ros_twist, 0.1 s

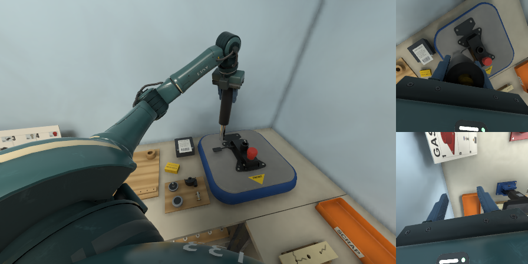R 466 -592 337, -1 0 -100, -85 53 1, 62. L 602 307 422, 34 5 -94, 14 -99 0, 49. Base. Head 40 37. Camera 98 56 647, 62 51 -60, 64 -77 0

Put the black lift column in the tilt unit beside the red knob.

right_twist: {linear: {x: 0.000, y: 0.000, z: 0.000}, angular: {x: 0.00, y: 0.00, z: 0.00}}
right_gripper: {position: 0.062}
left_twist: {linear: {x: 0.125, y: -0.188, z: 0.034}, angular: {x: -0.01, y: -0.02, z: -0.26}}
left_gripper: {position: 0.039}
cmd_vel: {linear: {x: 0.000, y: 0.000}, angular: {z: 0.00}}
head: {pan: 0.00, tilt: 0.00}
